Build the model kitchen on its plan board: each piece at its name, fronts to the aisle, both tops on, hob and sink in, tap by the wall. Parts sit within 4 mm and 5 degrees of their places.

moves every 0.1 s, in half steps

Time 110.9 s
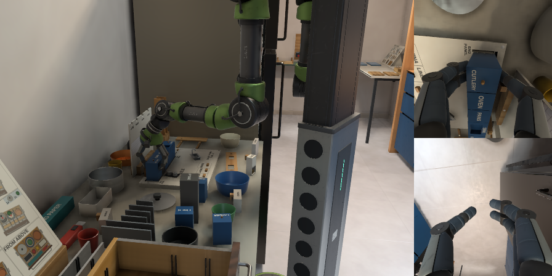C519 R644625710500600500402500518023t500479646i512520647m488520647e603573631 L447643583501600501401501517045t500532645i512470646m488470646e533574530

Lt500501500i500498500m500498500
Lt500502500i500497500m500497500
Lt500503500i500497500m500497500
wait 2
Li500498500m500498500
L501488496t500503500i500496500m500496500
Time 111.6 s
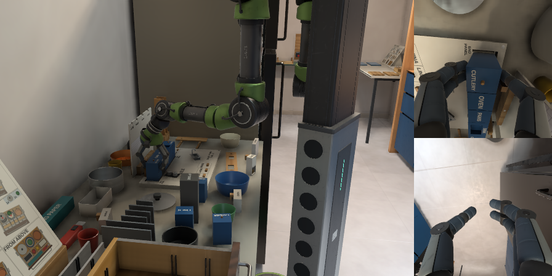C519 R644625710500600500402500518023t500479646i512520647m488520647e603573631 L447643583501600501401501517053t500536645i512465647m488465647e533574530

L501470496
L501450496t500503501
L500436498
L500432498
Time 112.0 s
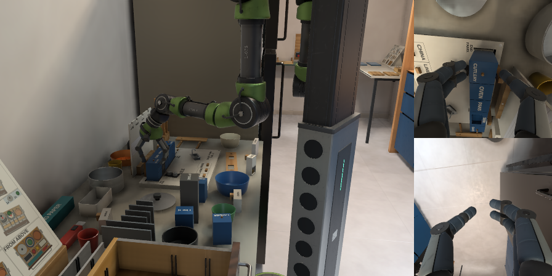C519 R644625710500600500402500518023t500479646i512520647m488520647e603573631 L447635583501600501401501517059t500539646i512462647m488463647e534574530

L502438498
L502454498
hold
L500486498
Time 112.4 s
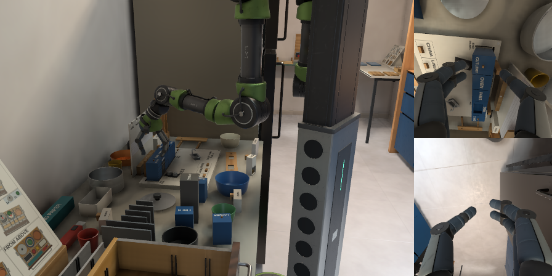C519 R644625710500600500402500518023t500479646i512520647m488520647e603573631 L447629583501600501401501517059t500539646i512462647m488462647e534574530

L500494498
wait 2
Lm500499500
Lt500506501i500494501m500494501
Lt500517503i500483503m500483503
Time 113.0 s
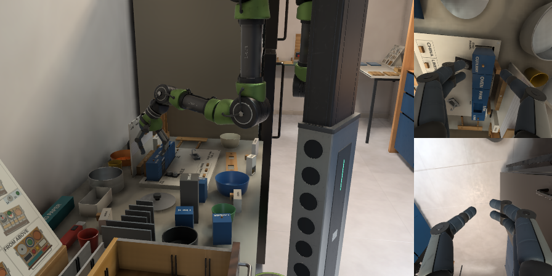C519 R644625710500600500402500518023t500479646i512520647m488520647e603573631 L447628583501600501401501517065t500542647i512459647m488459647e534574530

Lt500528501i500471501m500472501
Lt500526499i500472499m500472499
Lt500520497i500480497m500480497
Lt500511498i500489498m500489498
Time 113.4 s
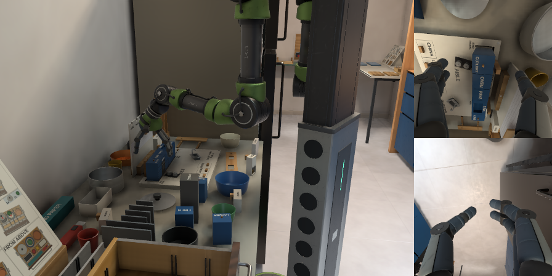C519 R644625710500600500402500518023t500479646i512520647m488520647e603573631 L447628583501600501401501517125t500571646i512429647m488429647e534574530

Li500495499
hold
L502496498
L506482501500494500500i500501500
L513468506500484500500t500496500i500505500m500504500
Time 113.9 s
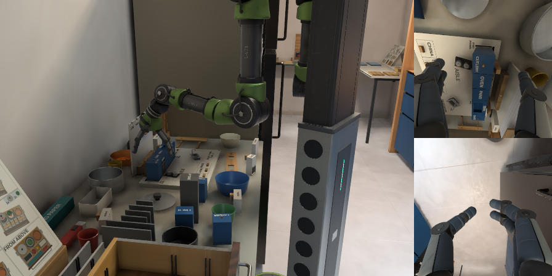C519 R644625710500600500402500518023t500479646i512520647m488520647e603573631 L447627583501600501401501516126t500575646i512426647m488426647e534574530

L532472516498462500500t500488500i500512500m500512500
L551488529498442500500i500512500
L566504539498424500500t500490499i500511499m500510499
L573512544500414500500t500490499i500511499m500511499
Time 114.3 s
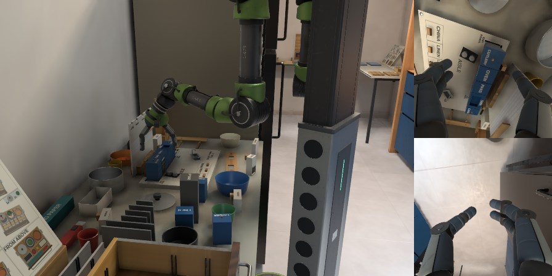C519 R644625710500600500402500518023t500479646i512520647m488520647e603573631 L454625587502600500400502490107t500563646i512440647m488438647e533574530

L577514544500410500500t500489500i500511500m500511500
L577514546500408500500t500489500i500512500m500512500
L577514546500408502500t500488499i500513496m500513497
L577516544504408502500t500489495i500512492m500512494
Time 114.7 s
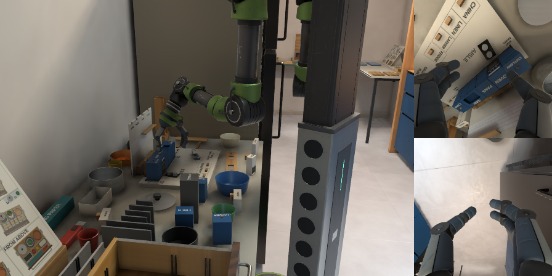C519 R644625710500600500402500518023t500479646i512520647m488520647e603573631 L466627595501600501417502444079t500550646i512454646m488453646e530574533

L575514540517414508500t500488490i500509492m500513488
L572514536531418512500t500494493i500505493m500506493
L570514533541422513500t500495493i500504494m500504493
L569514531547424510500t500498500i500501500m500501500
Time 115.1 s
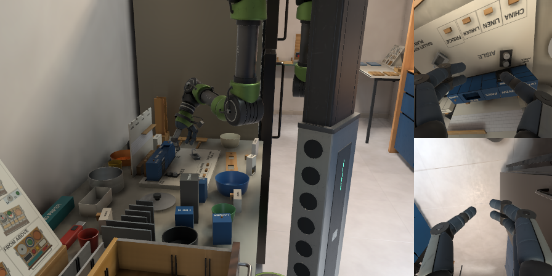C519 R644625711500600500402500518023t500479646i512520647m488520647e603573631 L477630602492599513450507414057t500539637i512464636m488465636e530574533

L568516533548422502500t500492498i500505499m500505498
L570516535547422494500t500498500i500501500m500501500
L571516540543420481500t500492497i500506497m500505498
L573516540538420473500t500488496i500509497m500508498
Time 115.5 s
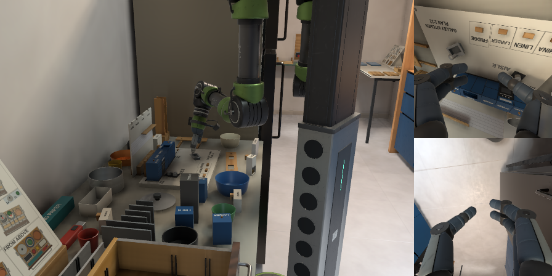C519 R644625710500600500402500518023t500479646i512520647m488520647e603573631 L488632608483593532489531405049t500533635i512467635m488468635e532574527

L575516542531418464500t500487495i500510497m500509497
L575516544524418459500t500505500i500497500m500497500
L575514546514418453500t500511501i500492501m500492501
L575514546504420452500t500512501i500491501
